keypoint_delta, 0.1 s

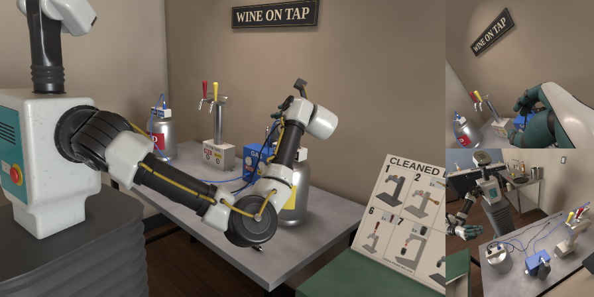R 176 212 990, -64 32 70, 65 -27 72, 31, tips 15 24 124, 24 70 126, 6 70 125, -10 40 66, -21 39 59. Base. Camera 1363, 0 32 95, 100 -1 0

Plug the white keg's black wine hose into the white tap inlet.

R449476507501539464493548473t500500500m499501500r500500500l501500500 B500500500
